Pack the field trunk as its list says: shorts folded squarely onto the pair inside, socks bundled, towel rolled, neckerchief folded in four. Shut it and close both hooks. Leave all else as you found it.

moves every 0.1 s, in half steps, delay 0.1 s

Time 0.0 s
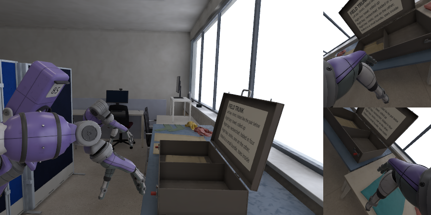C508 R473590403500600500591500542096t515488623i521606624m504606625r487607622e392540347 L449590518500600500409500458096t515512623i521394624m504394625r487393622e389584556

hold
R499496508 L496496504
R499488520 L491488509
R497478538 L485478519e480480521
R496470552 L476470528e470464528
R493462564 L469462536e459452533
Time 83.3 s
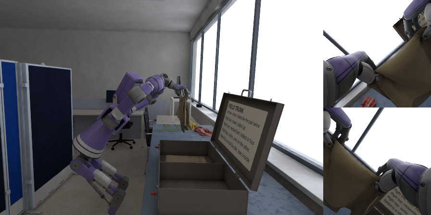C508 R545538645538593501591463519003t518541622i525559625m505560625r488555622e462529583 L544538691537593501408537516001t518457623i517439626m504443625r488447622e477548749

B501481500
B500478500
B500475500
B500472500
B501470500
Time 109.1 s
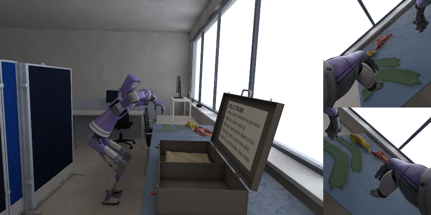C508 R496588789500600500598500519037t515521625i521573625m504572625r488573621e439544715 L495588847500600500401500515036t515479624i521428625m504428625r487427622e452571916

B499519501
B499518500
B499516499
B499515500
B499514500
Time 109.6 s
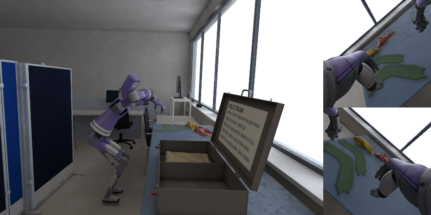C508 R495588799500600500598500519037t515521625i521573625m504572625r488573621e438544725 L494588856500600500401500515036t515479624i521428625m504428625r487427622e451571926

B499512500
B499511500
B499509500
B499508500
B499506500
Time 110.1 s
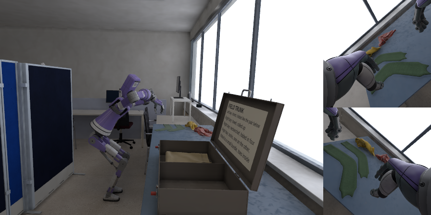C508 R495588805500600500598500519037t515521625i521573625m504572625r488573621e437544731 L493588862500600500401500515036t515479624i521428625m504428625r487427622e450571932

B500505500
B500504500
hold
hold
hold
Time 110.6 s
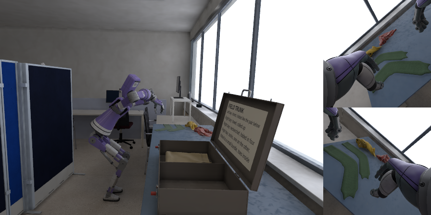C508 R495588807500600500598500519037t515521625i521573625m504572625r488573621e437544733 L493588864500600500401500515036t515479624i521428625m504428625r487427622e450571934

hold
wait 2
R500500498
R500498494500502500500
R501494486500504498500
R504490478500504498500e483492491
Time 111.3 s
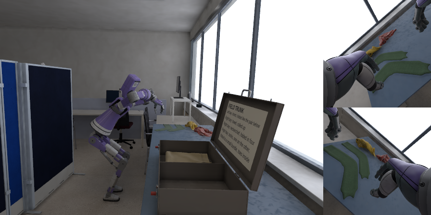C508 R495588806500600500598500519037t515521625i521573625m504572625r488573621e437544733 L493588864500600500401500515036t515479624i521428625m504428625r487427622e450571934

R504486470500506498500e477488490
R503482462500508496500e471490486
R501480454500510496500e465492481
R502478448500512496500e459492479
R500476442502514496500e456496477
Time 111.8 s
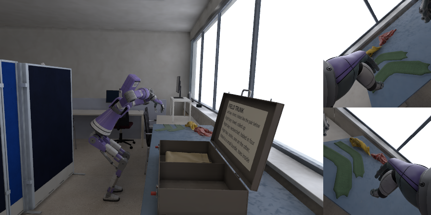C508 R495584798503600500599497513037t515521625i521573625m504572625r488573621e430542729 L493588864500600500401500515036t515479624i521428625m504428625r487427622e450571934

R499472436504514494500e452500474
R495472433506514494500e446502472
R491474433508516495500e444506472
R489476433510516495500e444514472
R487478435512514495500e444522472
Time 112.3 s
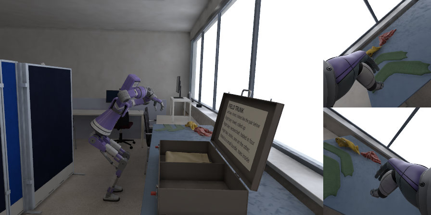C508 R495577781508600505600492499037t515521625i521573625m504572625r488573621e416542722 L493588864500600500401500515036t515479624i521428625m504428625r487427622e450571934

R483482437516512495500e442528472
R482484443518510495500e448536472
R482488449521508493500e454544475
R483494457523506494500e460554475
R486498467525502494500e469556480
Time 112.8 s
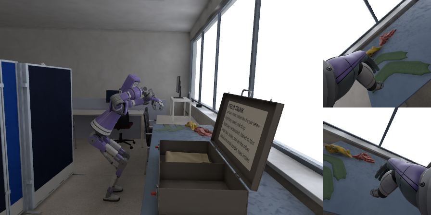C508 R490572766514597520598488487037t515521625i521573625m504572625r488573621e402551715 L493588864500600500401500515036t515479624i521428625m504428625r487427622e450571934

R494504473524498496500e481560483
R502512476524496496500e493568485
R512522479522492496500e507576488
R525532486520490497500
R538544495516486499500e542582499
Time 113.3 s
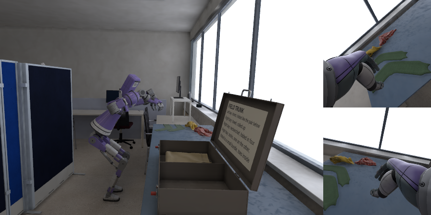C508 R490574759518589541598486486037t515521625i521573625m504572625r488573621e398570710 L493588864500600500401500515036t515479624i521428625m504428625r487427622e450571934

R548556507512482501500e556582508
R554558526506478500500e569572517
R559558542500474502500e580558526
R560552562496472500500e586540532
R557546576490468499500e584526536
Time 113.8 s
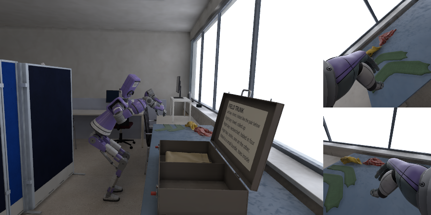C508 R502588763509585552599488503037t515521625i521573625m504572625r488573621e414589713 L493588864500600500401500515036t515479624i521428625m504428625r487427622e450571934

R550540586486468497500e585512542
R547532592482466497500e585502546
R542526591480468495500e579490548
R536520589476468492500e575480550
R528512582475472492500e563474547
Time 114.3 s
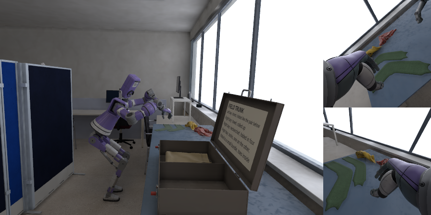C508 R515598786496591541593489535037t515521625i521573625m504572625r488573621e437592725 L493588864500600500401500515036t515479624i521428625m504428625r487427622e450571934

R523508576475472492500e557468546
R519506566475474490500e551466546
R516504555475478490500e541466541
R513502547476482492500e533466537
R511498537480486493500e528466532
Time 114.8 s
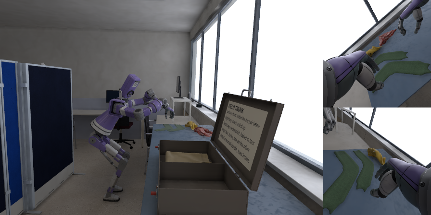C508 R521601804495598517581494559037t515521625i521573625m504572625r488573621e452583737 L493588864500600500401500515036t515479624i521428625m504428625r487427622e450571934

R510498531482488493500e524472530
R508498523484490493500e516478523
R505500516488492495500e511484517
R503498510494496498500e507492511
Re504494504
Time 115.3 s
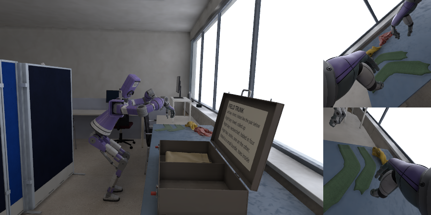C508 R524600810500600501574499568037t515521625i521573625m504572625r488573621e457576744 L493588864500600500401500515036t515479624i521428625m504428625r487427622e450571934

hold
hold
hold
L502502500t500501500i500499500m500499500r500499500
R502504502498498500500t500495500i500505500m500505500r500505500 L512506503500498500500t500505500i500495500m500495500r500495500
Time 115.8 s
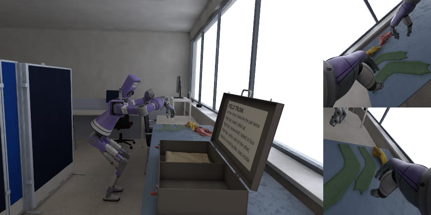C508 R524600811500600500573500568037t515521625i521573625m504572625r488573621e457576744 L493588864500600500401500515036t515479624i521428625m504428625r487427622e450571934

R504508506 L524512508500496500500
R505514510i500504500 L537520515500494500500
R505516512 L549528518500494500500
R507518515500498500500 L557532520500492500500
R509520515 L563534523500490500500
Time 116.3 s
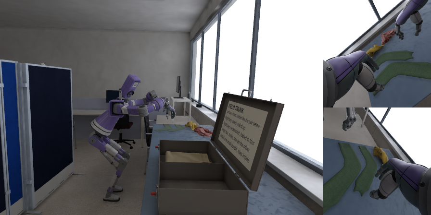C508 R525603813500600500573501569046t515516625i521577625m504577625r488578621e458577746 L502593867500600500401500511046t515484624i521423625m504423625r487422622e450574934

R509524517500498500500 L567536523500490500500
R509524517500498498500 L567536523500490498500e504512494
R509522517500496498500 L566536525500490498500
R509520517 L566534525500490498500
R509524517 L567536523500490498500
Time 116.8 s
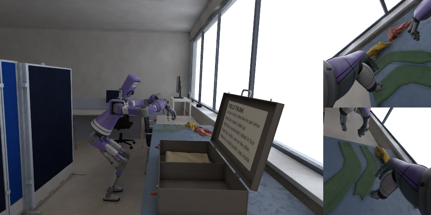C508 R528609817500600499571500571046t515516625i521577625m504577625r488578621e460579749 L519602873499600500400499502046t515484624i521423625m504423625r487422622e452577932

R509522515500498500500 L567536523500490498500
R507522515 L567536523500490498500
R507522517500498500500 L567536523500490498500
R509520515500498500500 L567536523500492498500
R507518515 L567534523500490498500e520504467
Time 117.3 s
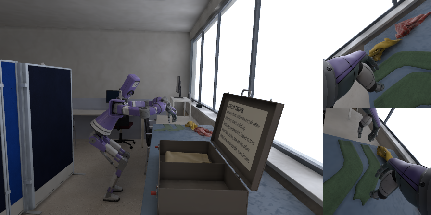C508 R530615821500600499569500572046t515516625i521577625m504577625r488578621e462582753 L537611879499600500400499493046t515484624i521423625m504423625r487422622e456582926

R507522515500496500500 L567536523500488500500e519502463
R507528513 L563538523500488498500
R507542513 L551548518500492498500
R505556512 L535560511
R503560508 L520562505
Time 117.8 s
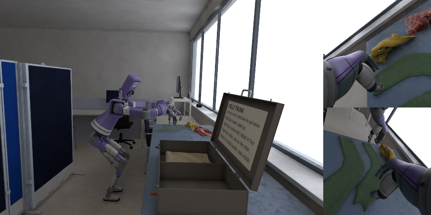C508 R532623825500600499568501573046t515516625i521577625m504577625r488578621e463585756 L553623885499600500401499484046t515484624i521423625m504423625r487422622e462584916

R502556502 L508558503
R500540500 L500542500
R500528500 L498528500
R500514500 L500512500
hold
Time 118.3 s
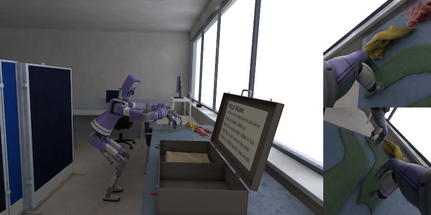C508 R532635826500600499568501573046t515516625i521577625m504577625r488578621e463592757 L554634885500600500401500484046t515484624i521423625m504423625r487422622e462590914

hold
L500500500
R500500500
R500502500 L500502500
R500506500 L500504500
R500506500 L500506500
R500506500 L500506500
R500506500 L500506500
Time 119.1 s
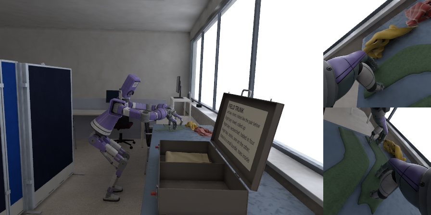C508 R532635826500600499568500573046t515516625i521577625m504577625r488578621e463593757 L554635885500600500401500484046t515484624i521423625m504423625r487422622e462591914

R500508500 L500506500
R500508500 L500506500
R500506500 L500506500
R500506500 L500506500
R500508500 L500506500
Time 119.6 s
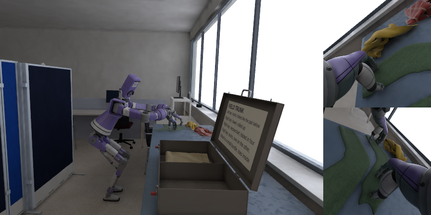C508 R532637826500600499568500573046t515516625i521577625m504577625r488578621e463593757 L554637885500600500401500484046t515484624i521423625m504423625r487422622e462591914

R500508500 L500508500
hold
hold
Rt500503500i500497500m500497500r500498500 Lt500497500i500502500m500502500r500502500
Rt501510499i500496500m500498500r500494500 Lt501491499i500504500r500506500
R502508502t501520497i500490499m500495499 Lt501482497i500509499m500504499
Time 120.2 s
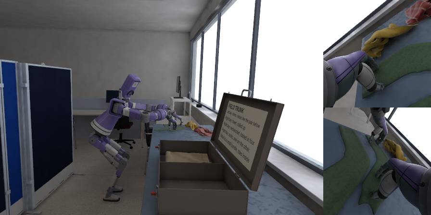C508 R532637826500600500568500573045t515517625i521576625m504576625r488577621e463594757 L554637885501600500401501484044t515483624i521423625m504424625r487423622e462592914

R504508502t503531492i500484497m500492498r500495500 Lt502471492i500516497m500508498r500505500
R504508502t503533488i500480495m500489497r500496500 Lt503468489i500520495m500511498r500504500
R504506502t502520492m500490498r500494500 Lt502478492m500510498r500505500
R504504504t500503500i500494499m500494500r500493500 L500504500t501494499i500507499m500506500r500506500
Rt499497502i499497500m500499501r500494500 L500506500t500502502i500504500r500506500
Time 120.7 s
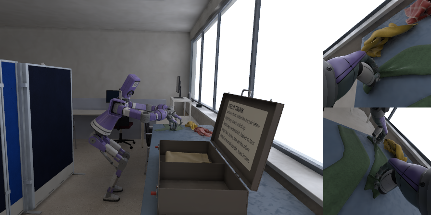C508 R533638826500600500568500573002t517546618i521562623m504564623r488568621e463594758 L554638885500600500401500484001t517453617i521438623m504436623r488432622e462592914

R504506504t499495502i499498500m500500501r500496500 Lt499504502i500503500m500501501r500505500
Rt499493503i500500501m500501501r500499500 Lt499507503i500501500m500500501r500502500
R504506502t499490504i500503502m500501502r500501500 Lt499511504i500498501m500499501r500499500
R504508502t499488504i501505502m500502502r500502500 Lt499514505i500496502m500498502r500498500
R504508504t499492503i500504502m500501502r500500501 Lt499509504i500497502m500499502r500500499
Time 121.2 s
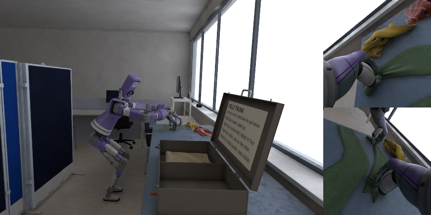C508 R534638827500600500568500573009t516537622i521560624m504563624r488564621e463594759 L554637885500600500401500484009t516462622i521439624m504437624r487436622e462592913

R504510502t500499501i500502501m500501501r500495500 Lt500501501i500497501m500498501r500503500
R504510502t501508498i500497500m500499500 Lt501488497i500504499m500502500r500505500
R504510502t502519493i500491497m500496498 Lt502477492i500510497m500506498
R506508504t503526489i499486495m500493497r500498500 L500508500t503472487i499515495m500508497
Rt503526487i499485494m500492497 Lt503475487i499515494m500508497r500502500
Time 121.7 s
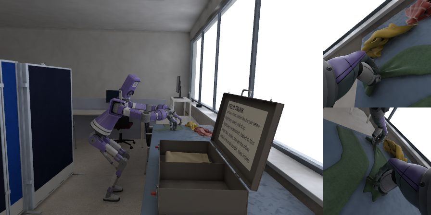C508 R535638828500600500568500573002t516542621i521558624m504560623r488559621e464594761 L554637885500600500401500484002t516457622i521441624m504440624r487440622e462592913

R504506502t503525487i499485494r500499500 Lt503475486i499516493m500507497
R504508502t504526486i500484493m501494498r500499500 Li500517493
R504508502t504526486i500483493m501493498r500498500 Lt504475486i500518493m501507497r500502500
R502508502i500482493r500498500
Rt503527486m500492497r500498500 Lt504475486m501508497
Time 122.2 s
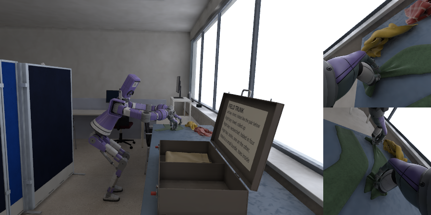C508 R535637829500600500568500573000t517544621i522558624m504558624r488557622e464594762 L554637885500600500401500484000t516455621i522441624m504441623r487442622e461592914

Rt503527485i498481492r500498500 Lr500501500
Rt502528485m500491496 Lt503474486
Rr500498500 Li497518493m500508497
Lr500501500
Lm500509497
Lt505473485i500520492r500501500
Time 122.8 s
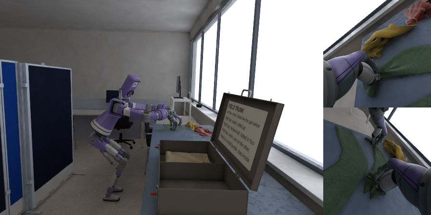C508 R535637829500600500568500573000t518544622i525558624m503557624r488554622e464594762 L554637885500600500401500485000t515455621i520441624m504442624r488444622e462592914

R500508500
R498502500 L500502502m500509496r500501500
R498494500 L498494500
R496482502t502528484 L496482500t504473485r500501500
R494468502 L494470502
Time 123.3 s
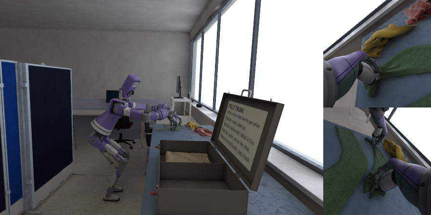C508 R535637829500600499568500573000t518545622i525558624m503557624r488554622e464593762 L554636885500600500401500484000t515454621i524443625m503442624r488445622e461592914

R492462499i494481492m501492497 L494462500m501510496
R492458497 L492460499i496519492r500501500
R486460499i496479491 L486460499
R480464501m501493497r500499500 L478464500t505473485
R470474500 L470474500r500501500
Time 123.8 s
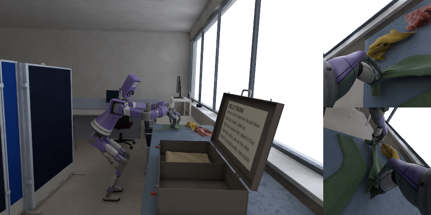C508 R532627829500600499568500573000t515546621i517560625m504555623r488554622e464589760 L551626885500600500401500484000t515453621i526444625m503442625r488446622e461588916

R464484499 L464484499m501511495
R458494499 L460492499
R458498499 L458498499t505473484r500501500
R458500499e488496473 L458502499e480500533
R458500499 L458500499
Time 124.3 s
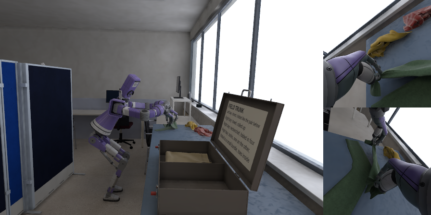C508 R522623829500600499568500573000t515546621i517560625m504555623r488553622e462589754 L541623885500600500401500484000t515453621i526444625m503442625r488448622e457588924

R456500499 L458500499
R458500499 L458500499
R458504499 L458502499
R460506499 L458506499
R462514497 L462514499
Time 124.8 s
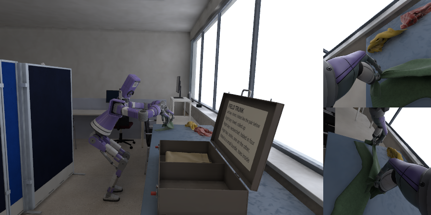C508 R511624829500600499568500573000t515546621i517560625m504555623r488553622e459589747 L530624885500600500401500484000t515453621i526444625m503442625r488448622e451589932

R464520499 L466522500
R470530500 L470530498
R476534500 L476534500
R482532499 L482532499
R484528499 L484528501e489504509
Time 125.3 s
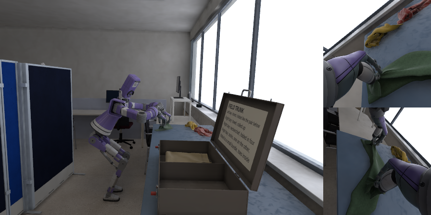C508 R503631829500600499568500573000t515546621i517560625m504555623r488553622e455592744 L521630884500600500401500484000t515453621i526444625m503442625r488448622e447592936

R488520499 L488520499
R492514501 L492512499
L496508500
hold
hold
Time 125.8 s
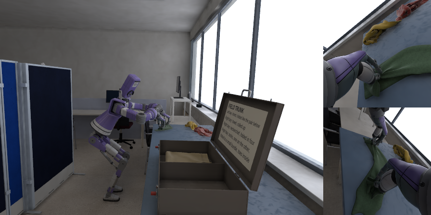C508 R500634829500600499568500573000t515546621i517560625m504555623r488553622e454594743 L519634884500600500401500484000t515453621i526444625m503442625r488448622e445593938

hold
R498500498t504524487i503479491m500494497r500501500 Lt504476487i494516493m501510496r500499500
R496500496t502510495i503486495m500498499r500504500 Lt502489495i494509496m501506498r500497500
R494500494t500492502i502499500m500505502r500509500 Lt501509502i496498500m500498500r500492500
R496500494t498488503i500501500r500506500 Lt501512503i497498500m500499500r500494500
R496500496t498481503i500507500m500511502r500509500 Lt502519503i498492500m500493500r500491500
R496500496t498490502i500503500m500504501r500502500 Lt501511502i499496501m500498500r500497500
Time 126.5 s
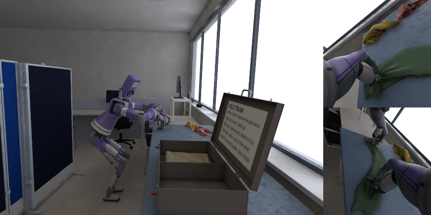C508 R500634828500600499568500573004t516540623i521559625m504559625r488560621e453594742 L519634884500600500401500484002t514459623i522442625m504441625r488442622e445593938

R494500496t499491500i500506500m500506500r500506500 Lt500509501i500493501m500494500r500493500
R494500496t500499500i500502500m500501500r500502500 Lt500501500i500498500m500499500r500497500
R496502496t500494500i500507500m500506500r500507500 Lt500506500i500493500m500493500r500492500
R496500494t500499500i500502500m500502500r500502500 Lt500501500i500499500m500499500r500499500
R496500494t500493500i500507500m500507500r500507500 Lt500506500i500494500m500494500r500494500
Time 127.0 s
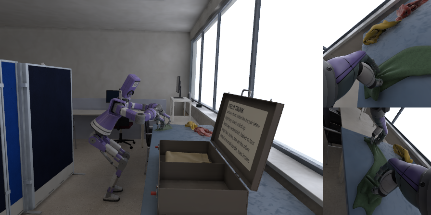C508 R498634826500600499568500573024t515527624i521566625m504566625r488567622e452594740 L519634884500600500401500484022t515472625i521434625m504435625r487434622e445593938

R496500496t500498500i500502500m500502500r500502500 Lt500501500i500499500m500499500r500499500
R494500496t500493500i500507500m500506500r500507500 Lt500507500i500493500m500493500r500493500
R494500496t500498500i500502500m500501500r500502500 Lt500501500i500499500m500499500r500499500
R496500494t500493500i500507500m500507500r500507500 Lt500506500i500494500m500494500r500494500
R496500496t501494500i500506500m500506500r500505500e497492492 Lt500507500i500493500m500493500r500493500
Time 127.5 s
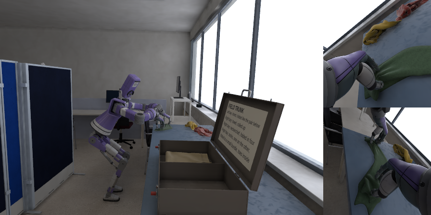C508 R497634825500600499568500573038t514520624i521574625m504573625r488574622e451594739 L519634884500600500401500484035t515478625i521428626m504428625r487427622e445593938

Ri500505500r500505500
hold
R500500500t500499500
hold
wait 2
R500490500 L500490500
